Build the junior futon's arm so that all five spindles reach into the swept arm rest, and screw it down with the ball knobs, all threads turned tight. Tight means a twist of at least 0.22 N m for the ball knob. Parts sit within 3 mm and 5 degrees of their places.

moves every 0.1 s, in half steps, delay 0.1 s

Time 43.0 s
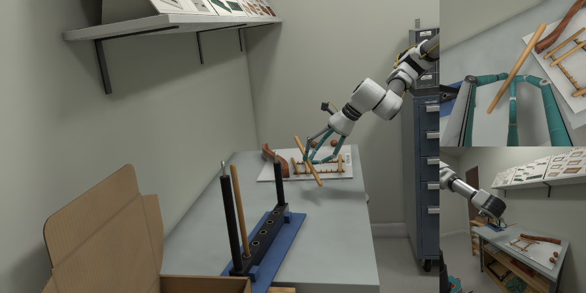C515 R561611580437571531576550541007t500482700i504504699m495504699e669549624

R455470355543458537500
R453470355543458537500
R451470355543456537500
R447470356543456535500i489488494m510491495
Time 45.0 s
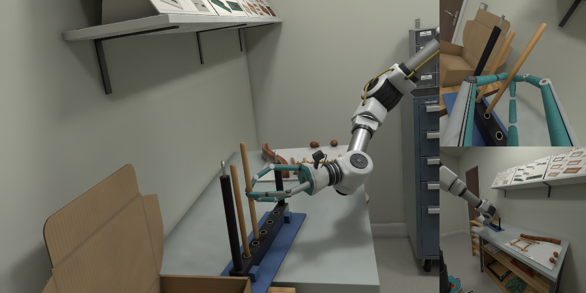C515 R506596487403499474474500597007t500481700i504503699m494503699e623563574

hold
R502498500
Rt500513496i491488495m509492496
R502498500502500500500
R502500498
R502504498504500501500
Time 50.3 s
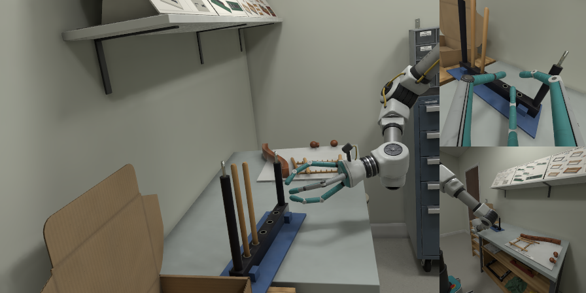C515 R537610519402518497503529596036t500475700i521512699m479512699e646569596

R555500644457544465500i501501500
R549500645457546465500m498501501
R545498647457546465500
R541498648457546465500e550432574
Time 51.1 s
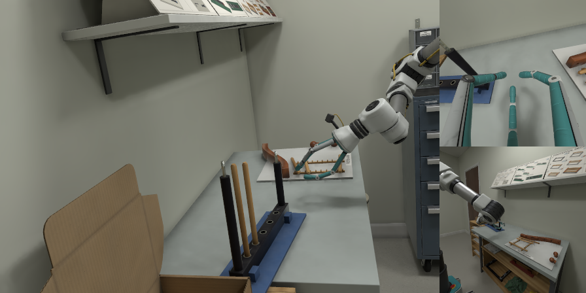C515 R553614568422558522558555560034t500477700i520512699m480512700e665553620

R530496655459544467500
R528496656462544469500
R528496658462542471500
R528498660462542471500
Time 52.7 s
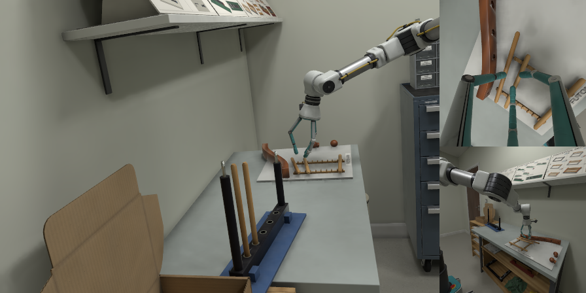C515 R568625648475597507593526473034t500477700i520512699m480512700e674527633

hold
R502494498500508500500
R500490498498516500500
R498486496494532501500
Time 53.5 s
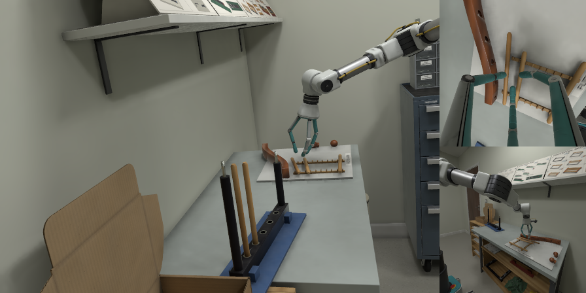C515 R567623648477597508582524448034t500477700i520512699m480512700e673528633

R491488495484580500500
R494490497484580500500
R494490497484580502500e477506493
R494492497484580500500
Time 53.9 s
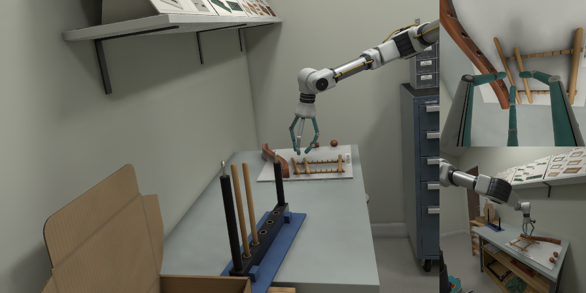C515 R565622647480598509552518416034t500477700i520512699m480512700e670530631

R494492497484582500500
R492492497484582500500
R494492497484582502500
R494492497484580502500
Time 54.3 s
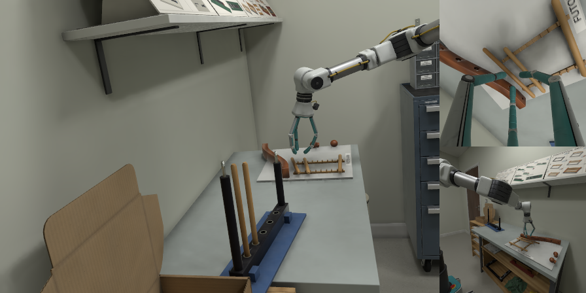C515 R564621647484598508510509401034t500477700i520512699m480512700e667531630

R494492497484580502500
R494492497484580500500
R494494497484580500500
R494494497484580500500
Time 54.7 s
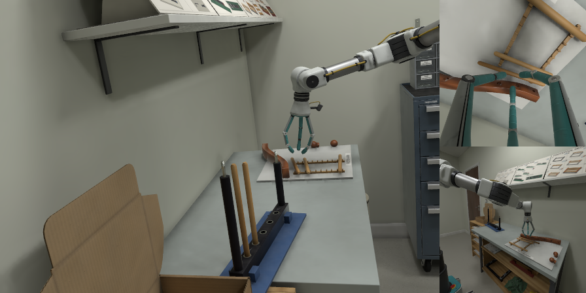C515 R563620647486599506467501406034t500477700i520512699m480512700e664532629

R496494499484582500500
R496496497484582502500
R494496497484582502500
R494498497484580502500
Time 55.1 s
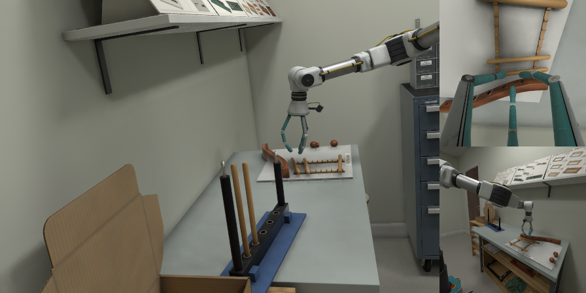C515 R562620647488599502430493429034t500477700i520512699m480512700e661534627

R492498497484580500500
R492500497484580500500e480510488
R491504495484578500500e483506490
R494506497486574502500e487508492
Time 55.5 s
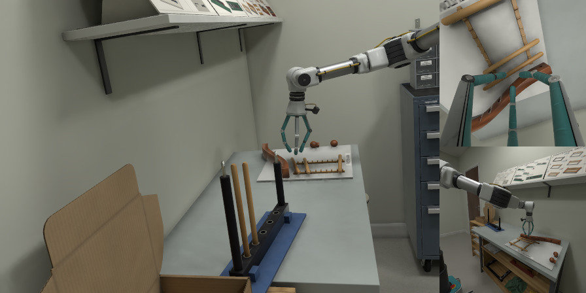C515 R560621646488599499406488467034t500477700i520512699m480512700e659536626

R494510497486564502500
R496512497490548501500
R496512497494532501500
R498510496498518500500
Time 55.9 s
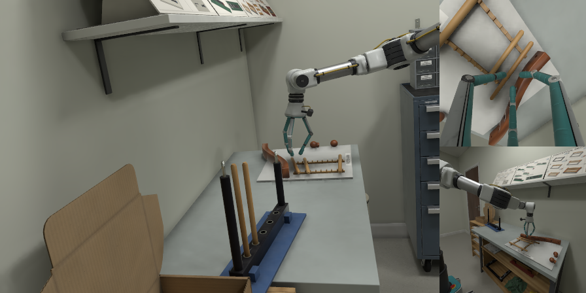C515 R559623646486599496401486501034t500477700i520512699m480512700e658537625

hold
R502498498
hold
hold
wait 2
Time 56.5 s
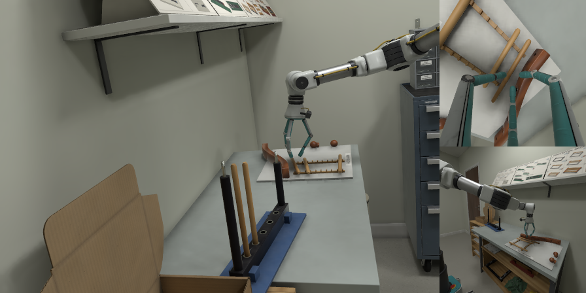C515 R558624646486599497401486506034t500477700i520512699m480512700e657538624

R502502498
R501508496498500500500
R501520496
R499528494
R499536494
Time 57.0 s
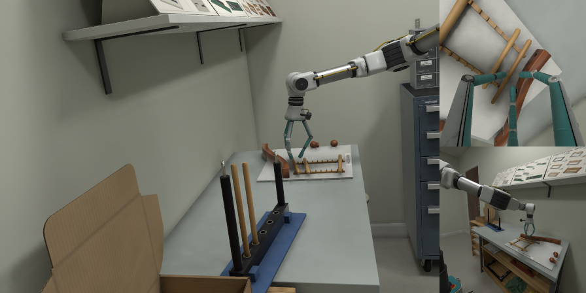C515 R558626646486599496401486506034t500477700i520512699m480512700e657539624

R497540494500500502500
R497536494
R499532496
R499522496
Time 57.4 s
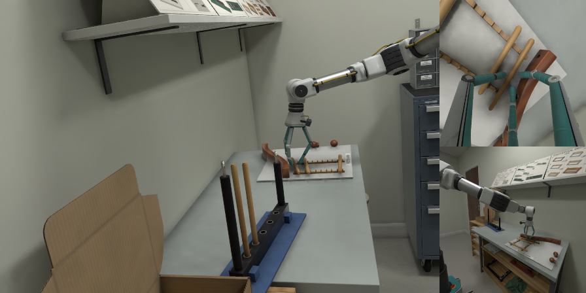C515 R558632645486599496401486506034t500477700i520512699m480512700e655541622

R499512496500500500500
hold
R502498498
hold
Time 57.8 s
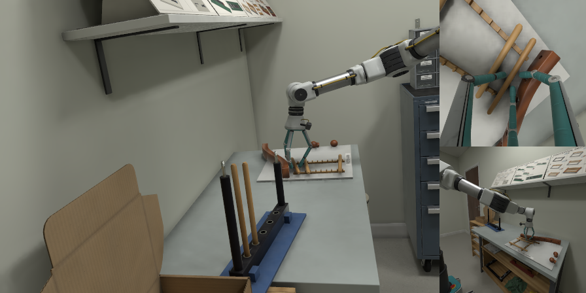C515 R557635645486599495401486506034t500477700i520512699m480512700e654543621

Rt500503500i498499500m503498500
Rt500505500i496498500m505497500
Rt500505500i496498500
Rt500505500i496498500m505497500
Rt500505500i496497500m505497500
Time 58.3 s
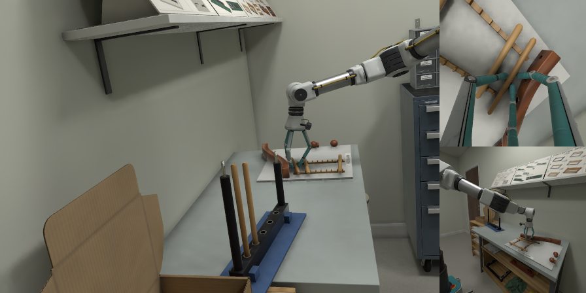C515 R557635645486599495401486506024t500482700i516510699m485509700e654543621

Rt500500499i496497500m505497500
Rt500499500i496498501m505497500
Ri496498500m505496500
Ri495497500m505496500
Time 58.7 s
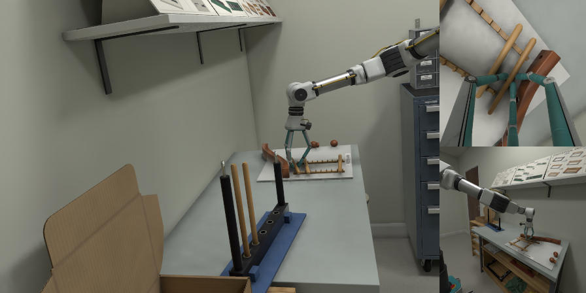C515 R557635645486599495401486506016t500482700i511507700m490506700e654543621

Ri495497499m506496499
Ri495497500m506496499
Ri495497500m502498499
Ri496496500
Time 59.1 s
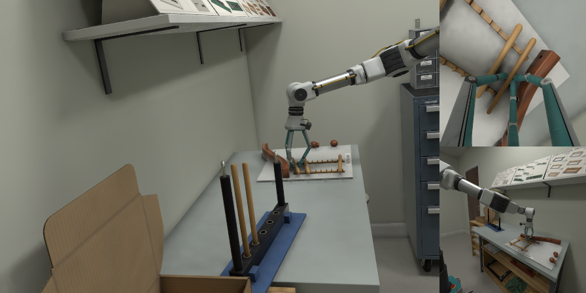C515 R557635645486599495401486506010t500481700i507505700m495505700e654543621

Rt500506498i496496497m506495497
Rt500510497i492494495m512492495
Rt500514496i487491493m516490493
Rt500513496
hold
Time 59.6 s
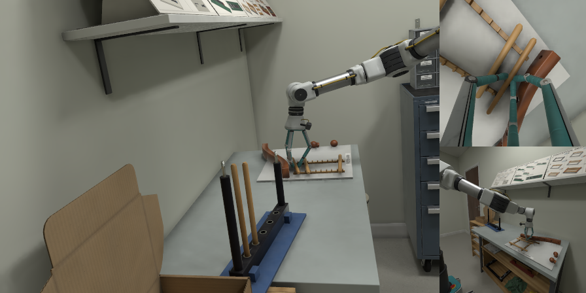C515 R557635645486599495401486506007t500482700i505504699m496504700e654543621

hold
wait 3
R506482497
R510464499502496502500
R521438509512484502500
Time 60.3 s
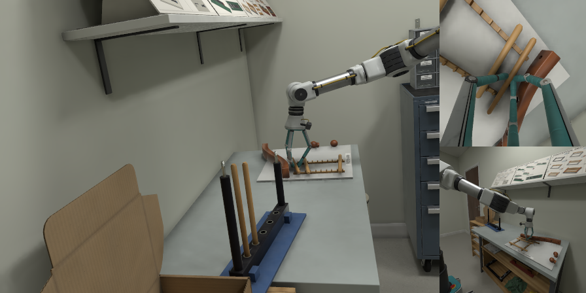C515 R557634645486599495401486506007t500482699i505504699m497504700e654543621

R533420520525468505500
R537410523537452507500
R537412521543442509500
R528420515547436508500
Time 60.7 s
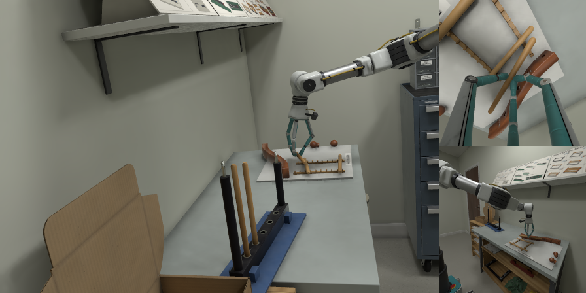C515 R561623649483598506402484487007t500482699i505504699m497504700e662537627

R513426506549434506500
R498430496551432506500
R482430488551434504500
R473432479551434504500
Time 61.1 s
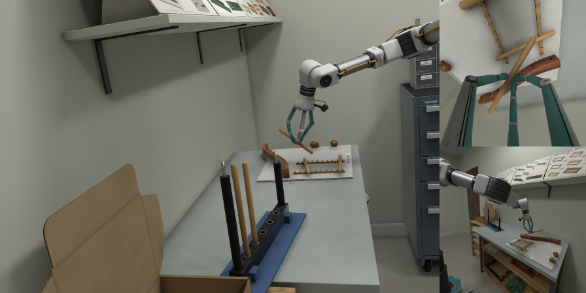C515 R562611652473593524414489450007t500482699i505504699m497504700e672530632

R464432470551434504500
R457432463553434503500
R452432456553436503500
R449434446555438501500
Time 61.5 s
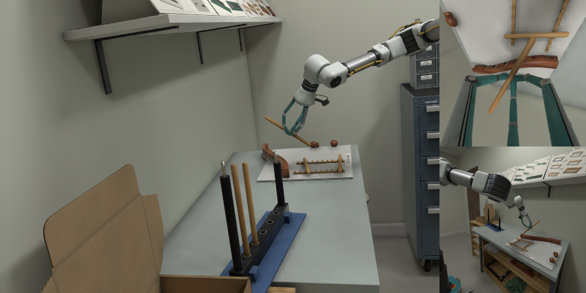C515 R556600649460584537438506422007t500482699i505504699m497504700e675528633

R445434436555438501500
R444436428555438501500e483504496
R446436422557440501500
R445438416557442503500
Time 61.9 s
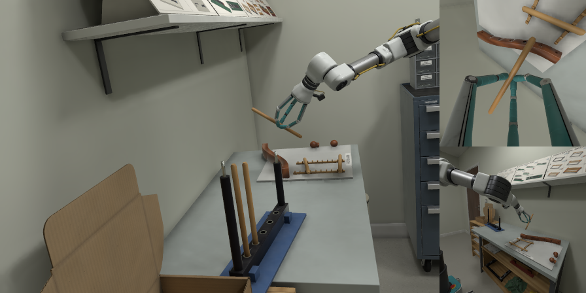C515 R546589640446571545467531411007t500482699i505504699m497504700e673529632

R446440408557442503500
R445444402559444503500
R448446396559444503500
R452452389561446502500
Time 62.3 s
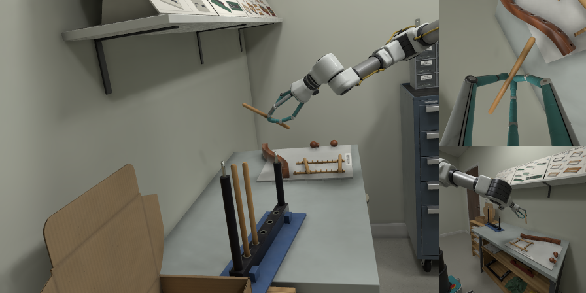C515 R536579626431557545494558419007t500482699i505504699m497504700e669531631

R453452385561446502500
R457458381563448502500
R458460378563450502500
R464466374565452504500
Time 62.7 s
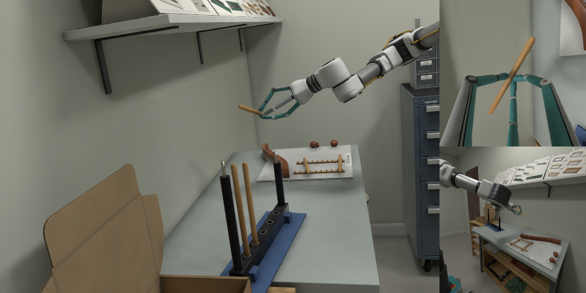C515 R528572608418542540514581443007t500483699i505504699m497504700e664535628

R465468371565452506500e461516479
R471476369565454506500e461514479
R475478368566454508500
R479484364566456508500
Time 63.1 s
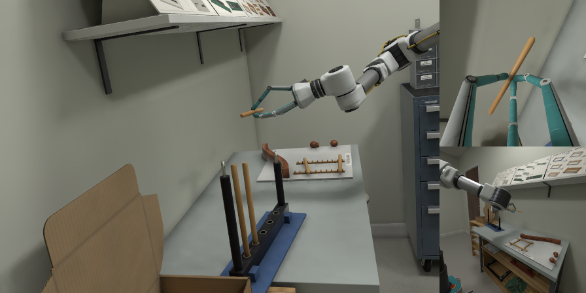C515 R522566587408527530522595480007t500483699i505504699m497504700e657538624

R483490363567456508500
R487496365568458509500
R489502366568458509500
R493508368568460511500
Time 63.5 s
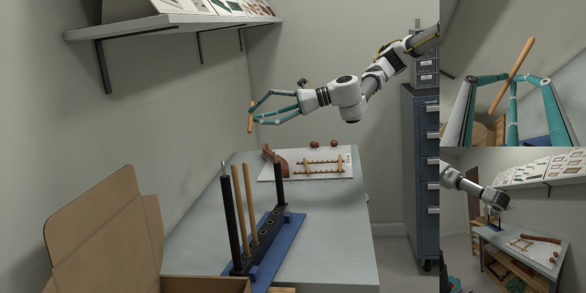C515 R518564565402515515518596520007t500483699i505504699m497504700e650541620

R495514370570462513500e460508473
R499522369570462515500
R500530373572462515500
R503538379570464515500
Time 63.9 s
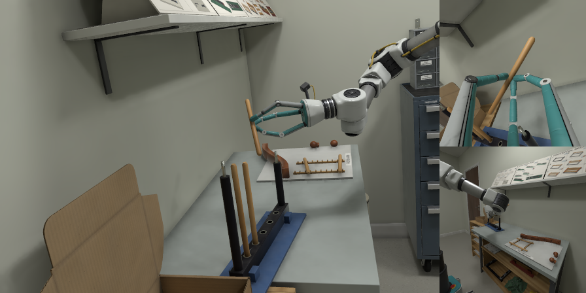C515 R517566544400505498503582557007t500483699i505504699m497504700e643543615

R503548383573464517500
R502558389571464519500
R498568393573466521500e457504461
R493580400571466521500
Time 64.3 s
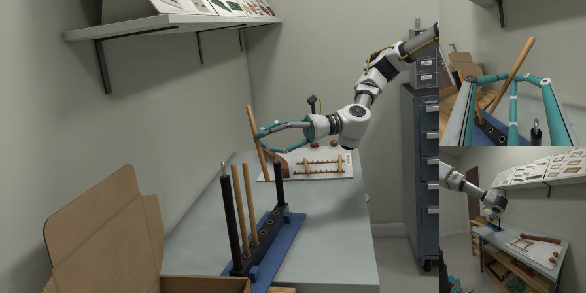C515 R517574525402500480483553583007t500483699i505504699m497504700e637545609

R488588403571468521500
R478586410565472520500
R473578417555476519500
R473556433540482515500
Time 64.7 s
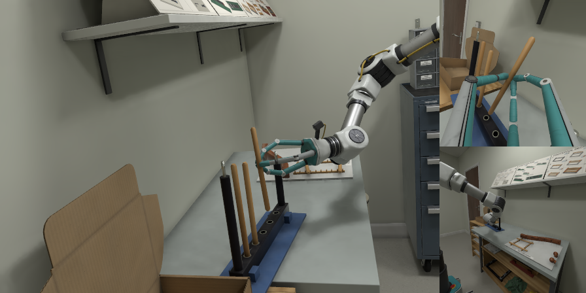C515 R515588509407499464464517592007t500483699i505504699m497504700e629547600

R478536450527488509500
R488516469
R496506484508496501500
hold
